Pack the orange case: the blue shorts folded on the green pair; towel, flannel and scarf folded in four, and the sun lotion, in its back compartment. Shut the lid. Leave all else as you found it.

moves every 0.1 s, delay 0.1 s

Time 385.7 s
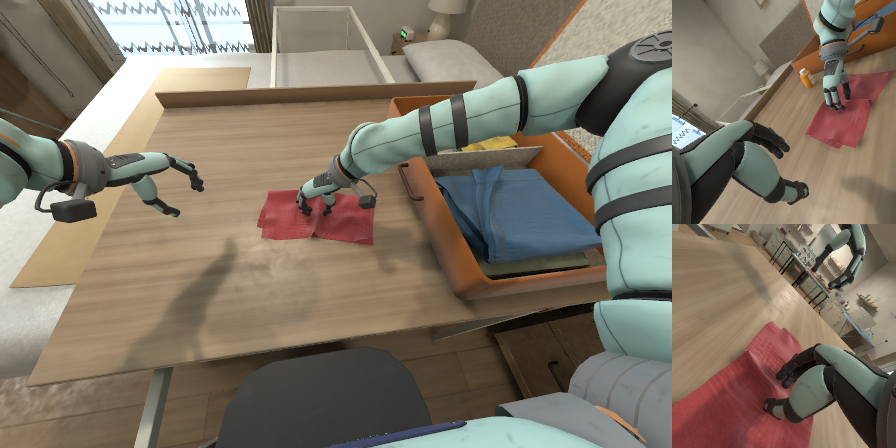C556 R491604327498600500400498507028t513518604i518560605m503558605e577526309 L436576313517599504461510409044t512489605i518433605m504432605e369530236 E491546

hold
Rt500491500i500506500m500506500
Ri500506500
Rt500491500i500507500m500507500
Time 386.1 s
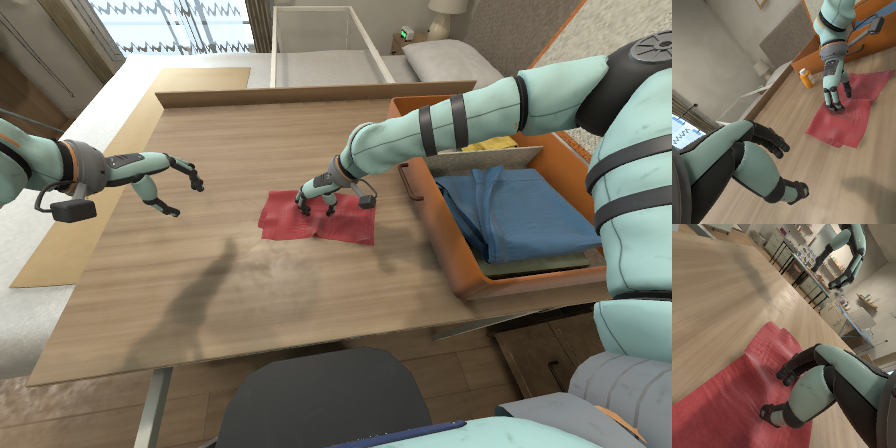C556 R491604327498600500400498507037t513512604i518562605m503562605e577526309 L436576313517599504461510409044t512489605i518433605m504432605e369530236 E491546

Ri500506500m500506500
Ri500505500m500505500
Rt500496500i500501500m500504500
Rt500495500i500501500m500505500
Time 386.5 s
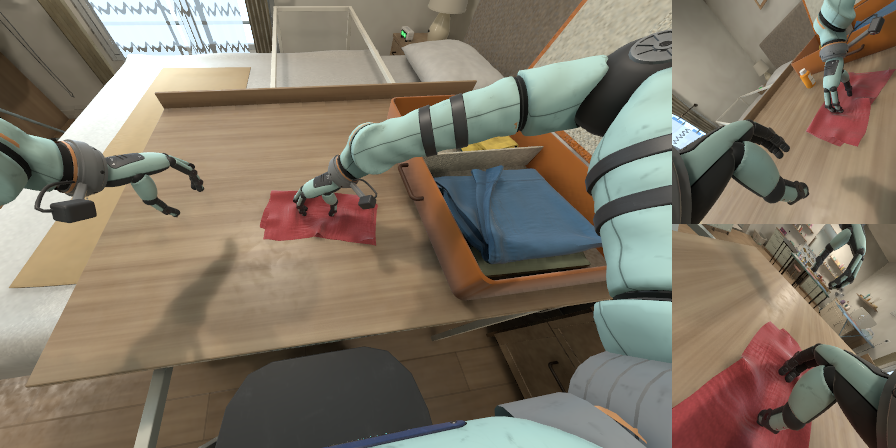C556 R491604327499600500400499507050t513506604i518569605m503569605e577526309 L436576313517599504461510409044t512489605i518433605m504432605e369530236 E491546

Rm501505500
hold
Rt500500501i500499500m500502500
Rt500509500i500495500m500497500
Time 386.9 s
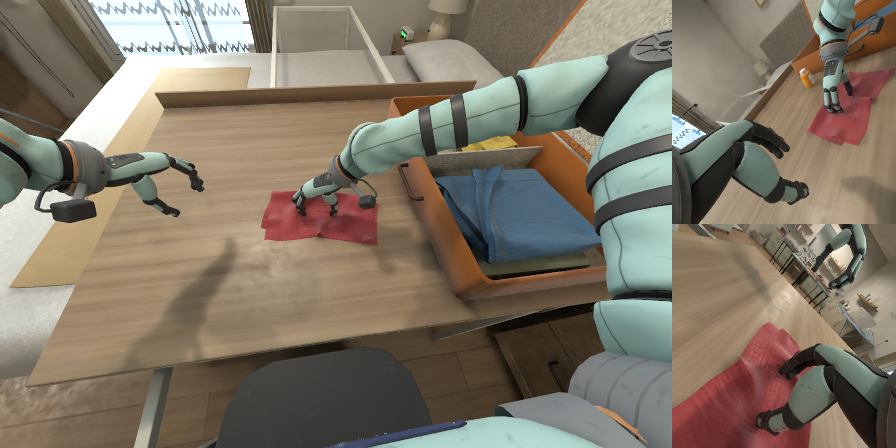C556 R491604327499600500400499507054t513505604i518569605m504574605e577526309 L436576313517599504461510409044t512489605i518433605m504432605e369530236 E491546

Rt501516499i500491499m500494500
Rt501519498i500490499m500493500
Ri500493499m500494499
Rt500508500i500496500m500494500
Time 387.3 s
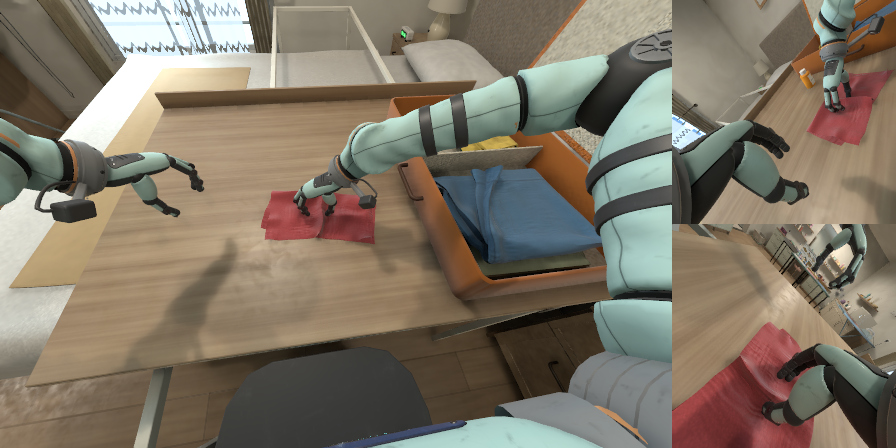C556 R491604327499600500400499507030t513521603i518559604m504567605e577526309 L436576313517599504461510409044t512489605i518433605m504432605e368530236 E491546

Rt500502500m500495500
Rt500499500
Rt500499500m500497500
Rt500498501
Rt500498501
hold
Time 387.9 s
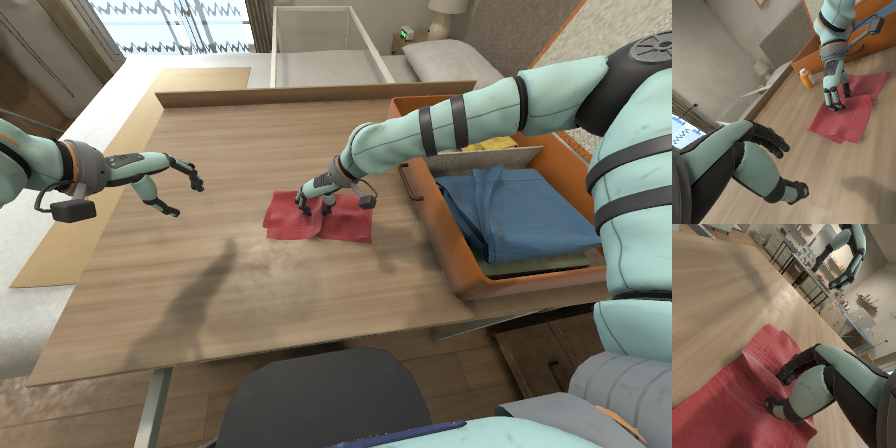C556 R491604327498600500400498507025t513522604i518557605m504561605e577526309 L436576313517599504461510409044t512489605i518433605m504432605e369530236 E491546

R501500499
hold
Rt500497501i500500501
Rt500499500i500499500m500499500
Rt500504499i500496499m500497500
R501501499t501510497i500492498m500495499
R501501499t501513497i500491498m500495499
Rm500496499
Rt500508499i500495499m500496500
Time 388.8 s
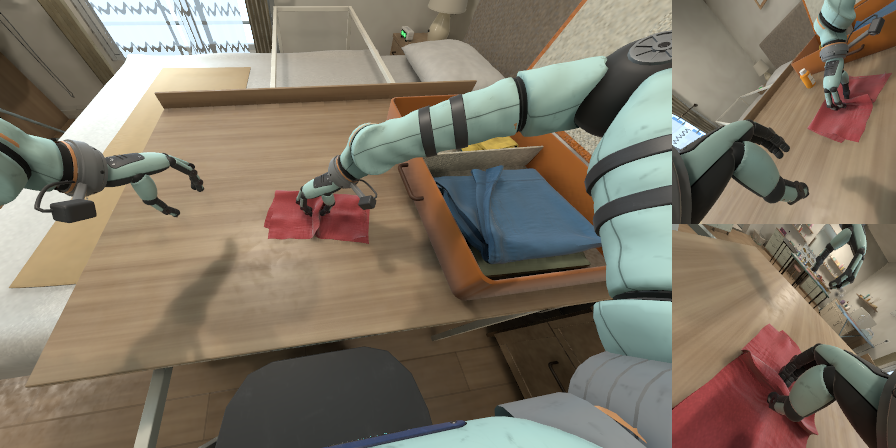C556 R491604327498600500400498507012t514529602i518551603m504557604e577526309 L436576313517599504461510409044t512489605i518433605m504432605e368530236 E491546

Ri500495499
Rt500507498i499494499m500497500
Rt500508497i499493498m500497499
Ri499492498m500497500
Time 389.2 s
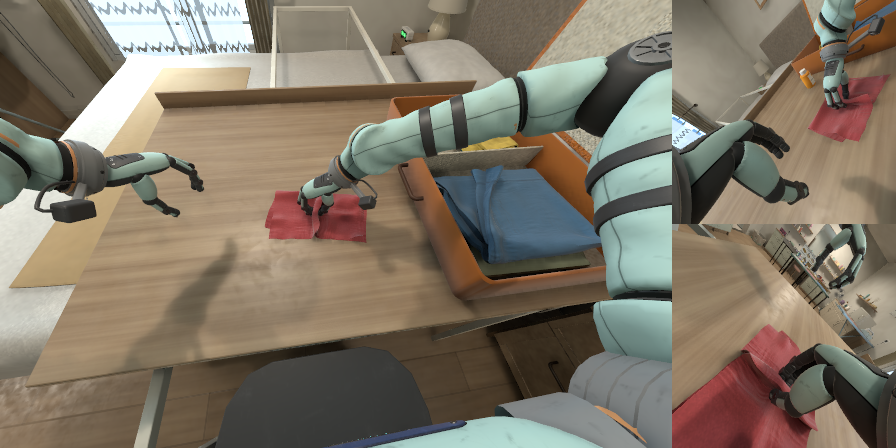C556 R491604327498600500400498507006t514532602i517549604m504552603e577526309 L436576313517599504461510409044t512489605i518433605m504432605e368530236 E491546

hold
Rt501508498
Rt501509497i500492497m500498499
Ri500493498m500498500
Rt500508498
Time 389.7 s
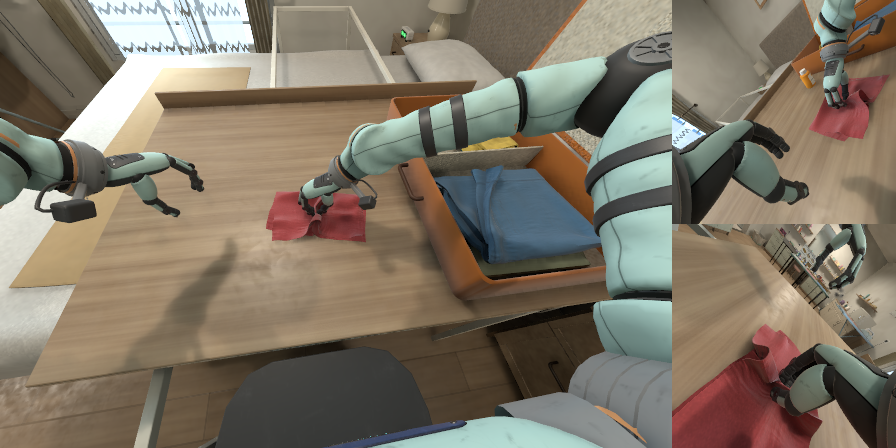C556 R491604327498600500400498507001t514535602i517547604m504550604e577526309 L436576313517599504461510409044t512489605i518433605m504432605e368530236 E491546

Rm500497500
Ri500492497m500497499
Rt500509497i500491497m500496499
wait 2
Rt500510496m500496498
R501499499
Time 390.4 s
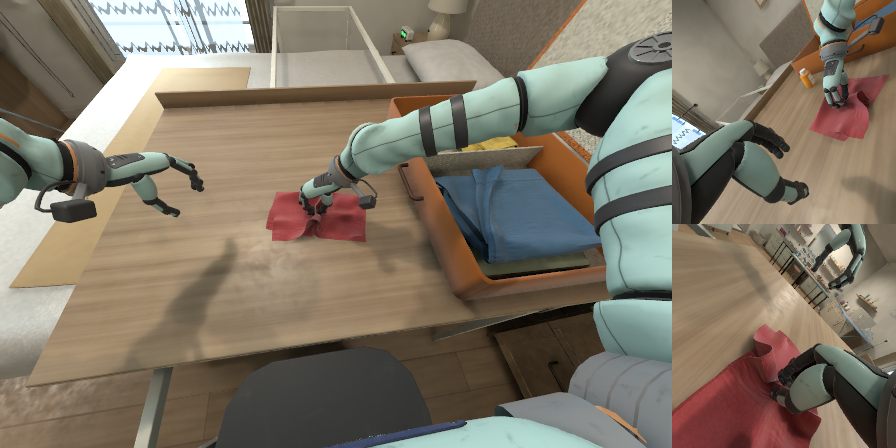C556 R491604327498600500400498507001t514534603i518546605m504549605e577526309 L436576313517599504461510409044t512489605i518433605m504432605e369530236 E491546

R501497499
R501493499
R501489499i499491496
R501488498
R501488498
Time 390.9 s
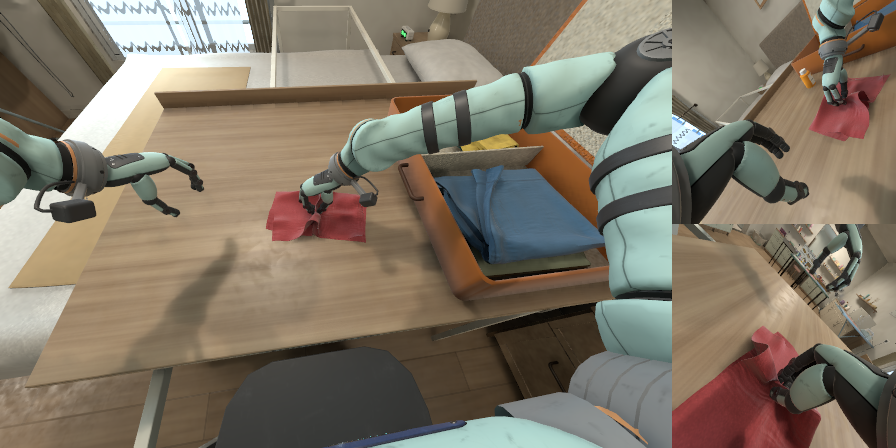C557 R491601327498600500400498507000t514534603i518546605m504548604e578524308 L436576313517599504461510409044t512489605i518433605m504432605e369530236 E491546

R500488499
R500488499
R501488499
R501488499
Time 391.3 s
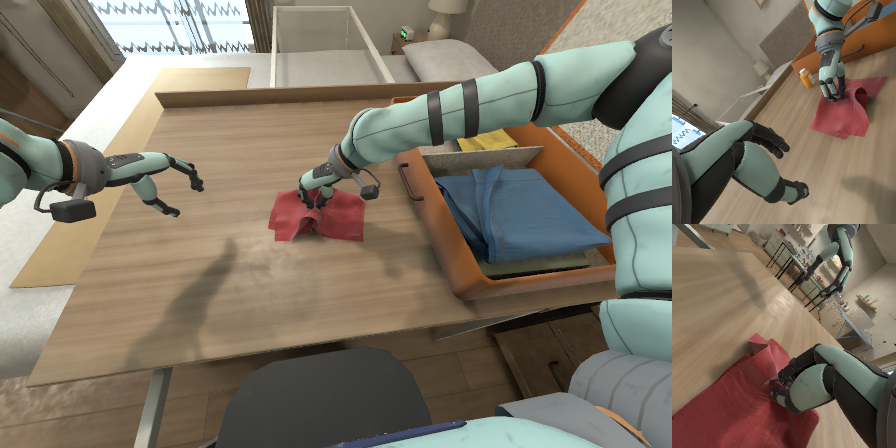C556 R491597327498600500400498507000t514535603i518547605m504548604e579523308 L436576313517599504461510409044t512489605i518433605m504432605e369530236 E491546

R501489499
R501491499
Re498498500
R500497499
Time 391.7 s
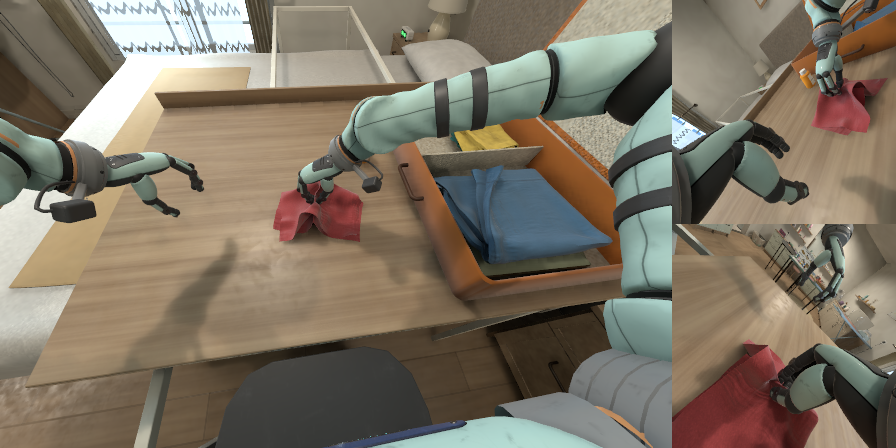C556 R491593327498600500400498507000t514535603i518547605m504548604e579520307 L436576313517599504461510409044t512489605i518433605m504432605e368530236 E491546

hold
R501499499
hold
R501496499
R501492499
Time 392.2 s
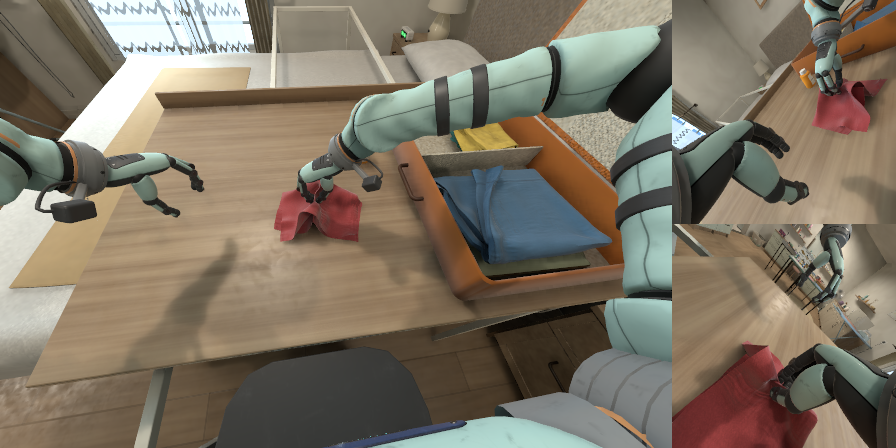C556 R491593327498600500400498507000t514535603i518547605m504548604e579520307 L436576313517599504461510409044t512489605i518433605m504432605e369530236 E491546

R501487499
R501482498
R501480498
R501479499
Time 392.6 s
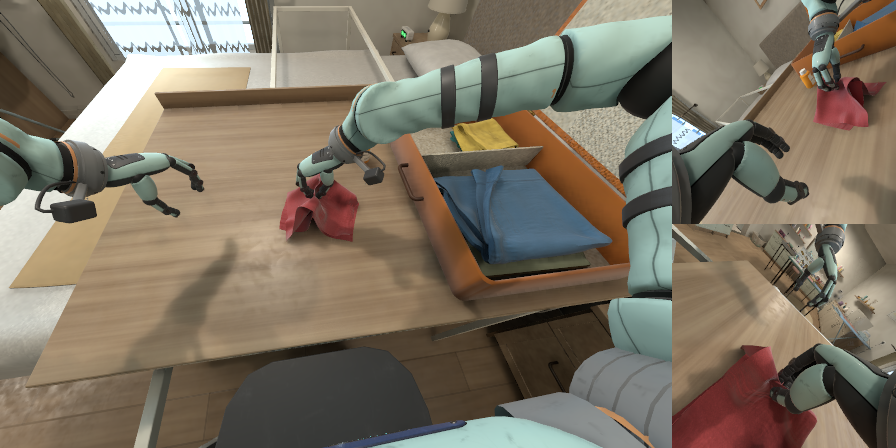C556 R491587327498600500400498507000t514535603i518547605m504548604e581517305 L436576313517599504461510409044t512489605i518433605m504432605e369530236 E491546

R500479499
R500480499
R501479500
R502479500500502500500e500489495
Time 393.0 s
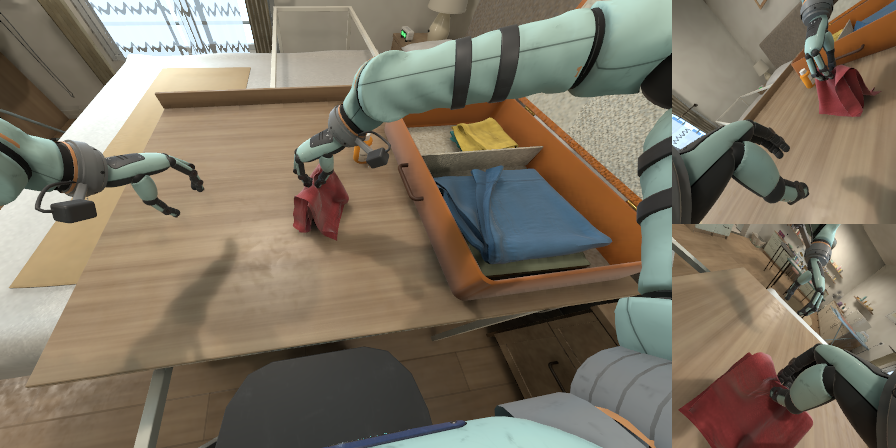C556 R491579327498600500400498507000t514534603i518547605m504548604e581515304 L436576313517599504461510409044t512489605i518433605m504432605e368530236 E491546

R502479500500504500500
R503479500500504500500
R504480501500504500500
R504480503500504500500
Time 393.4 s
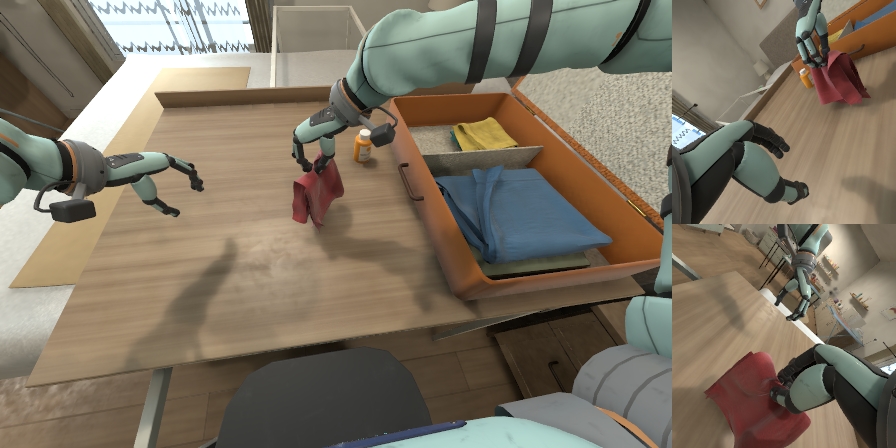C557 R492569327498600500401498512000t514534603i518547605m504548604e583509301 L436576313517599504461510409044t512489605i518433605m504432605e369530236 E491546

R505480503500504500500
R506480503500504500500
R505483503500504500500
R504487502500503500500
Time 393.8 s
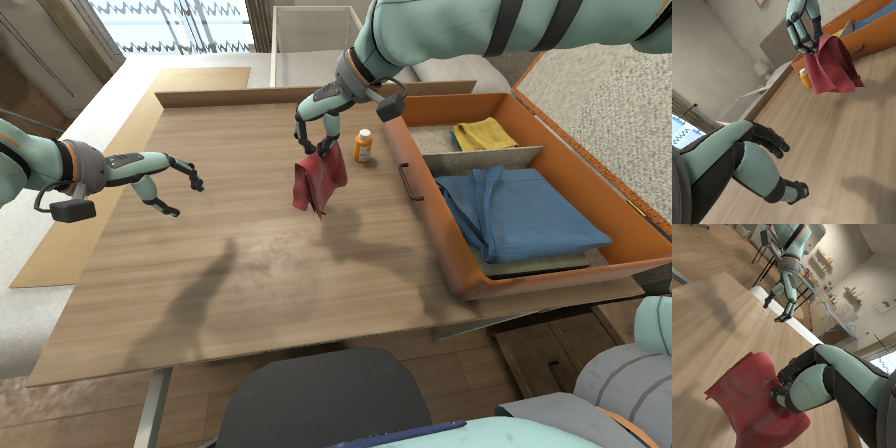C557 R493562329498600500401498517000t514534603i518547605m504548604e584506299 L436576313517599504461510409044t512489605i518433605m504432605e369530236 E491546

R503492501
R502496500
hold
hold
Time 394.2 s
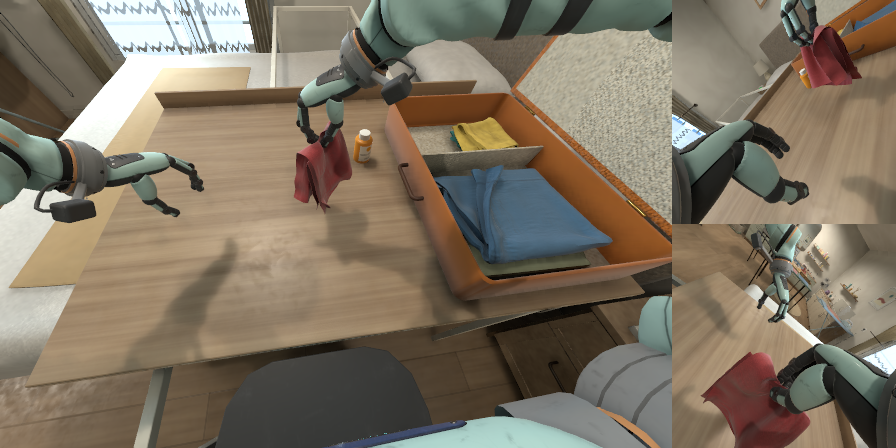C557 R494559330498600500402499520000t514534603i518547605m504548604e584505298 L436576313517599504461510409044t512489605i518433605m504432605e368530236 E491546

hold
hold
hold
R508493501500504501500
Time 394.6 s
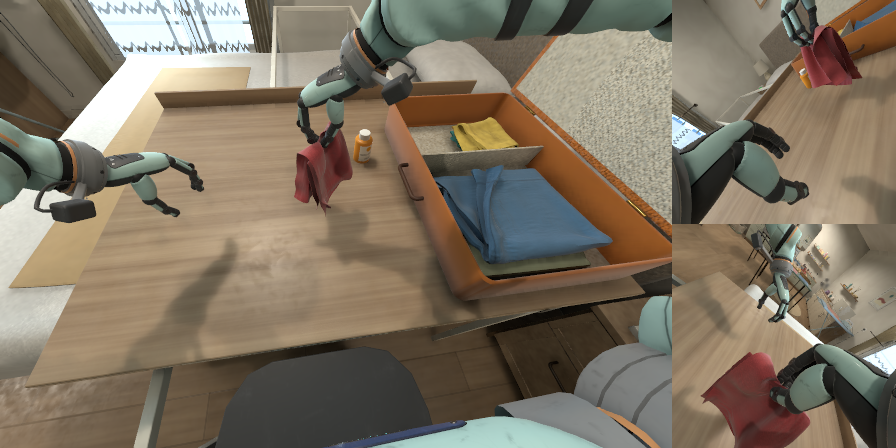C557 R494559330499600500402499520000t514534603i518547605m504548604e584505298 L436576313517599504461510409044t512489605i518433605m504432605e368530236 E491546

R516487504500507501500
R524482505501510501500e514491486
R529479507501513500500e517489482
R532478508500514500500e518492482
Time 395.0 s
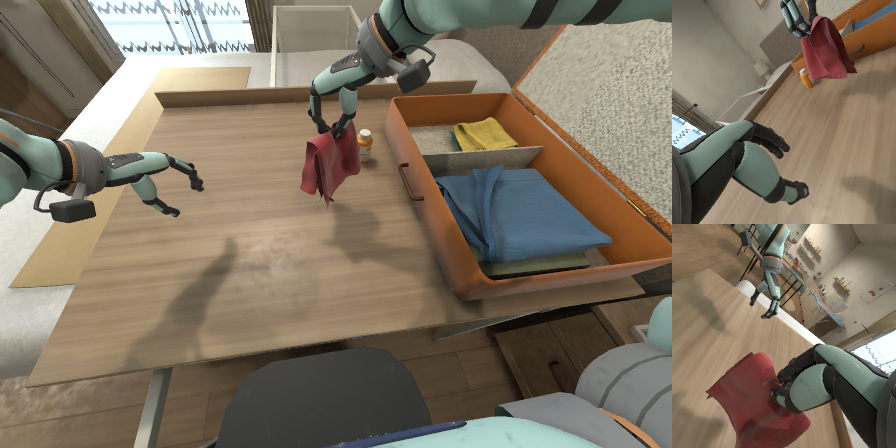C557 R502553332497600501405497531000t514534603i518547605m504548604e591501291 L436576313517599504461510409044t512489605i518433605m504432605e368530236 E491546

R533480509500514500500e519495483
R533484509500515500500e518497483
R533488509500516501500e517499484
R532492508500515501500e516501485
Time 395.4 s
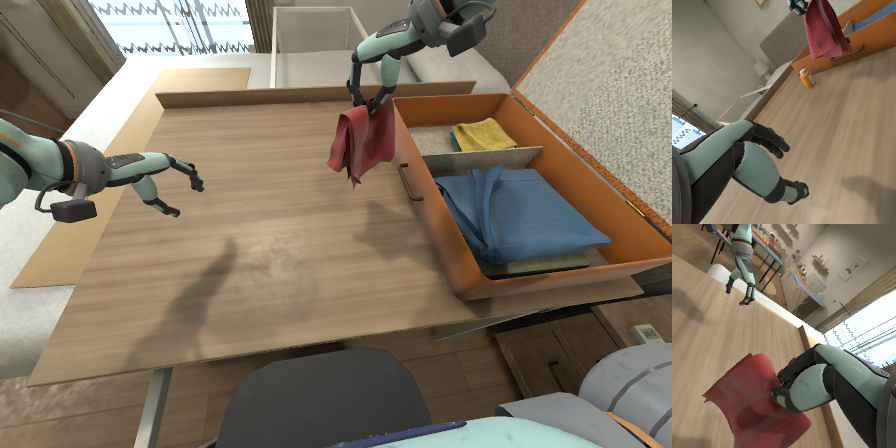C557 R516546337497600501415496552000t514534603i518547605m504548604e600500283 L436576313517599504461510409044t512489605i518433605m504432605e368530236 E491546

R531493508501515500500
R530495508501515501500
R529495507500515501500
R529496507500515501500
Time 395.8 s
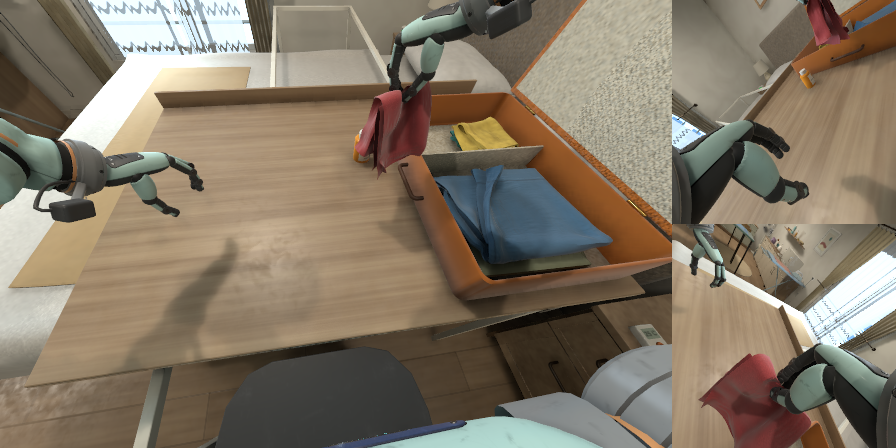C557 R528544340495600503427495568000t514535603i518547605m504548604e605501278 L436576313517599504461510409044t512489605i518433605m504432605e368530236 E491546

R529496507500515501500
R529497507500515501500
R530497508500516501500
R532498508501516501500e509504490
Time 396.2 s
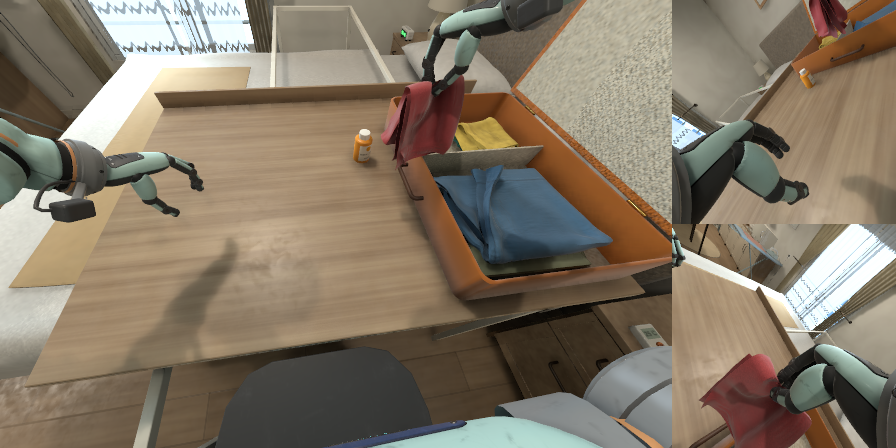C557 R542543345494600504447493585000t514534603i518546605m504548604e612504272 L436576313517599504461510409044t512489605i518433605m504432605e368530236 E491546

R533499507501515501500
R535502506501514501500
R537506507501514501500
R536509507501513501500
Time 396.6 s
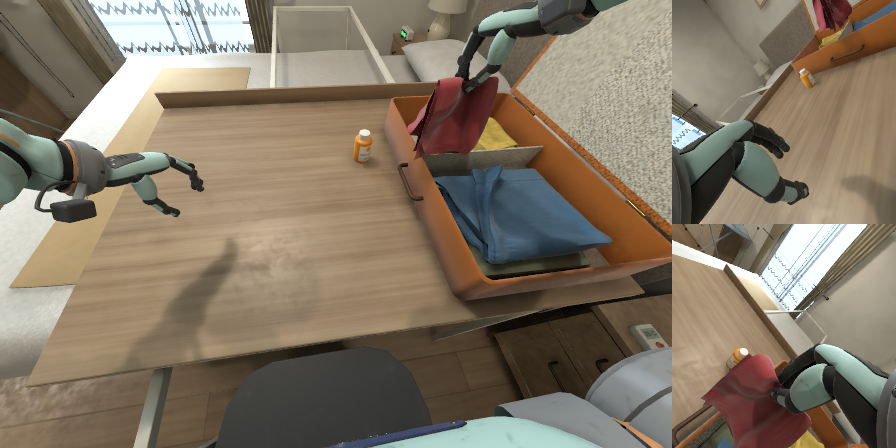C556 R555543348492600506465492593000t514534603i518546605m504548604e616507268 L436576313517599504461510409044t512489605i518433605m504432605e368530236 E491546

R534510506501512502500
R527509505501509501500
R519506503501506500500
R509502500501504500500
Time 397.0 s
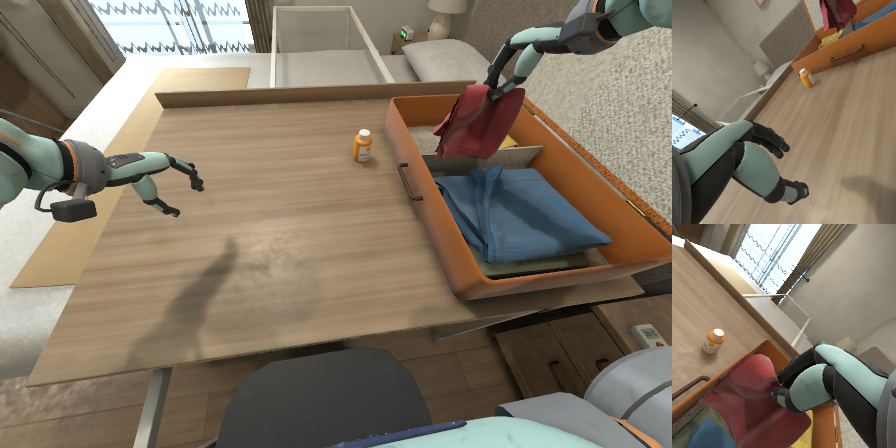C556 R570548352491599509483490598000t514534603i518546605m504548604e621513263 L436576313517599504461510409044t512489605i518433605m504432605e368530236 E491546

R502499499
hold
hold
hold
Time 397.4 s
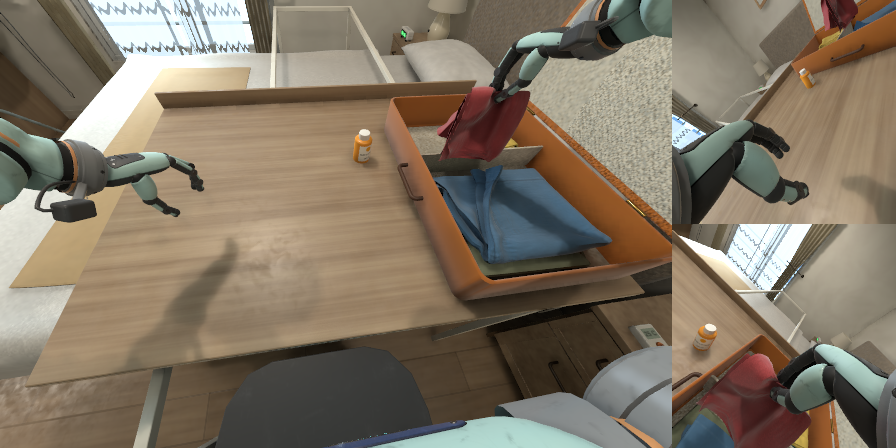C556 R572549352491599510486489598000t514534603i518546605m504548604e621513263 L436576313517599504461510409044t512489605i518433605m504432605e368530236 E491546

hold
hold
hold
R499498498
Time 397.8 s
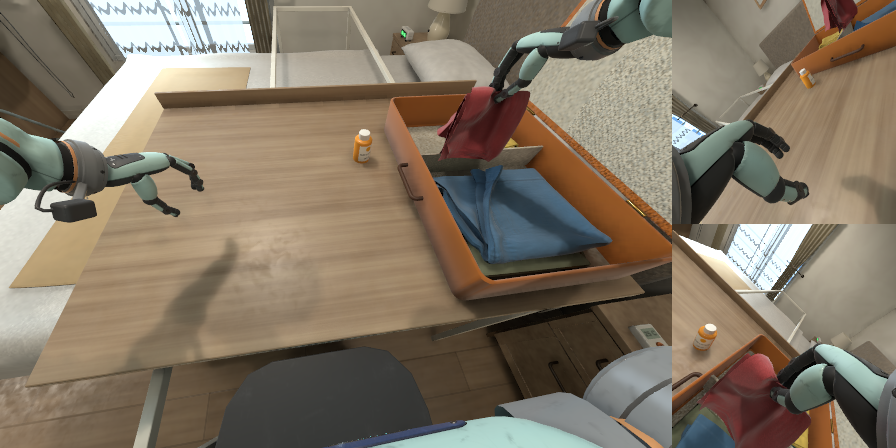C556 R572549352491599510486489598000t514534603i518546605m504548604e621513263 L436576313517599504461510409044t512489605i518433605m504432605e368530236 E491546

hold
R500498499
hold
hold
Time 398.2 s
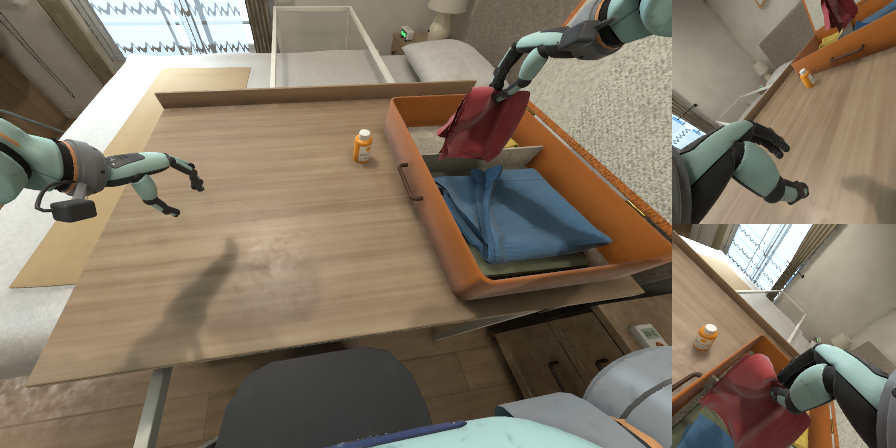C556 R572549352491599510486489598000t514534603i518546605m504548604e621513263 L436576313517599504461510409044t512489605i518433605m504432605e368530236 E491546

hold
hold
hold
hold
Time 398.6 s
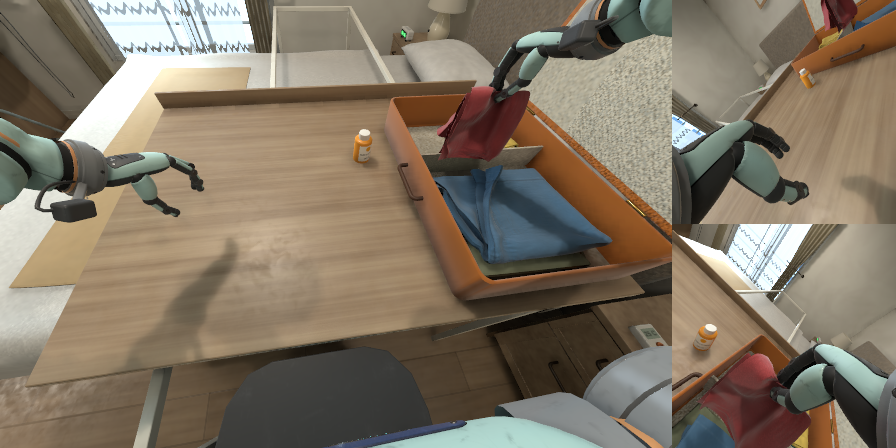C556 R572549352491599510486489598000t514534603i518546605m504548604e621513263 L436576313517599504461510409044t512489605i518433605m504432605e368530236 E491546

hold
hold
hold
hold
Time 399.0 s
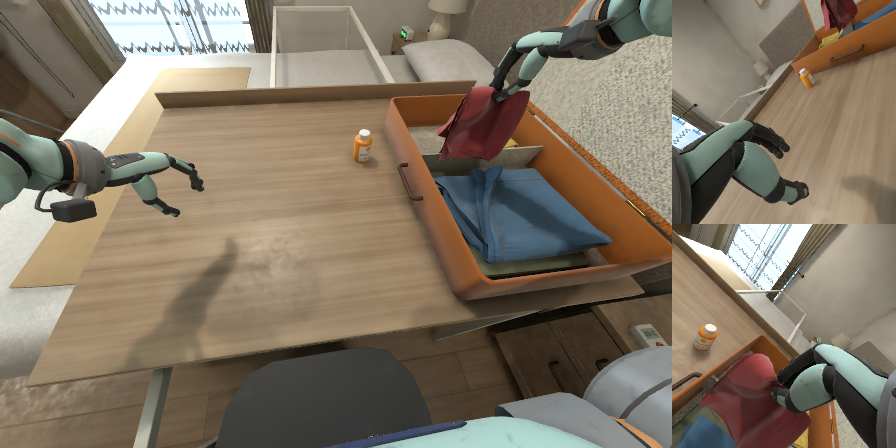C556 R572549352491599510486489598000t514534603i518546605m504548604e621513263 L436576313517599504461510409044t512489605i518433605m504432605e368530236 E491546

hold
R499499504498500500500
R499499511495500499500
R498500518492500499500
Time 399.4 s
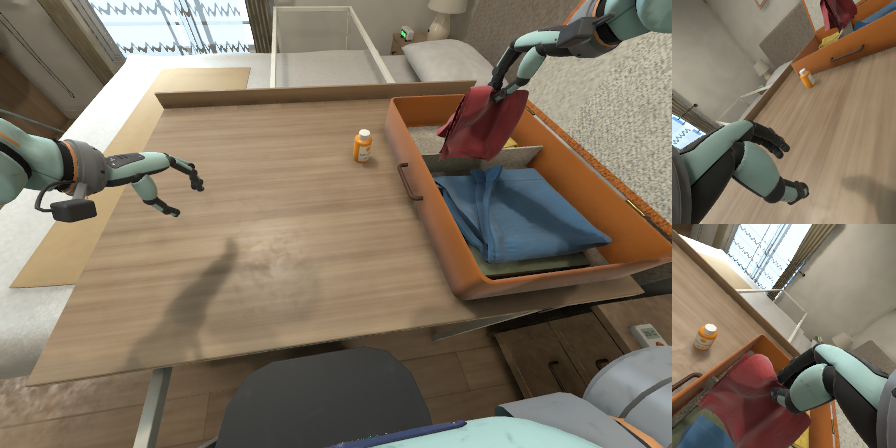C556 R572549354492600506486493599000t514534603i518546605m504548604e619511266 L436576313517599504461510409044t512489605i518433605m504432605e368530237 E491546

R497502523491500499500
R497505524490500498500
R497506523489500498500
R497508521489500498500
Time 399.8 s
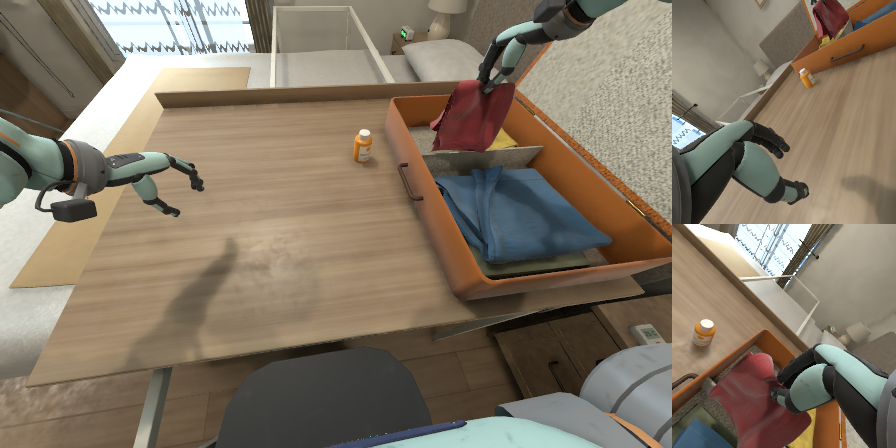C557 R571551363494599492486507599000t514534603i518546605m504548604e612507275 L436576313517599504461510409044t512489605i518433605m504432605e368530236 E491546

R497511519490500498500
R497515516491500498500
R497518513491500499500
R498521509494500499500
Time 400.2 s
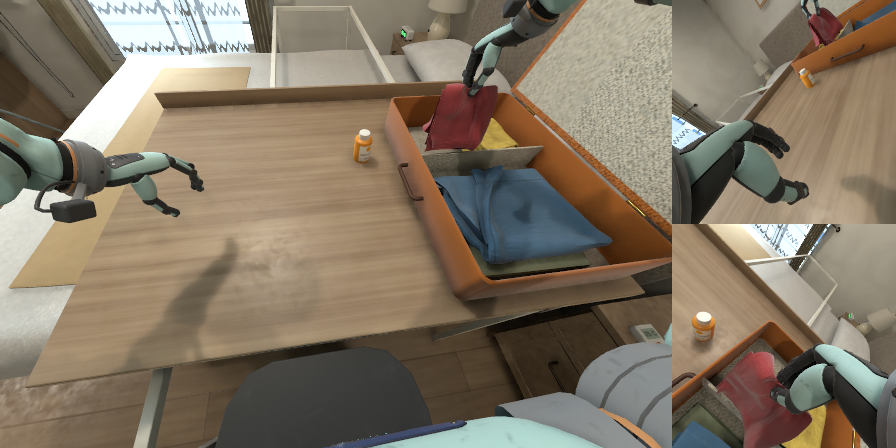C557 R569558372496596474486526596000t514534603i518546605m504548604e598508291 L436576313517599504461510409044t512489605i518433605m504432605e368530236 E491546

R499522506497500499500
R500522504498500499500
R500521502498500500500
R500517501
